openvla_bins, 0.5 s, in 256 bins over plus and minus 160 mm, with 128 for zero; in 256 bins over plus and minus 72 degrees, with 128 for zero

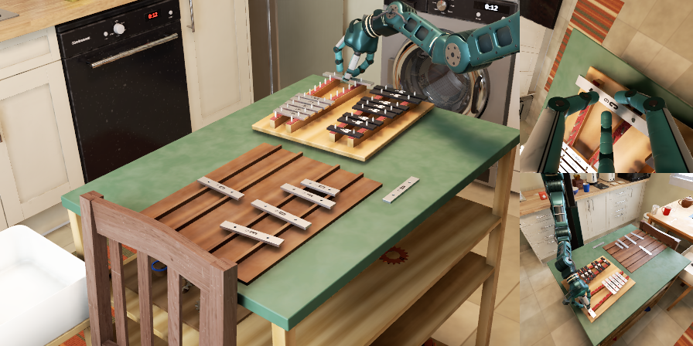R 241 -279 2000, -26 68 69, 72 61 -33, 29, tips 0 -22 153, 20 12 152, -20 12 152. Base. Camera 802, -5 -87 -48

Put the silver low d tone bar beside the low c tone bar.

122 119 124 132 125 132 52 128 131 127 126 127 128 129 127 128 128 128 128
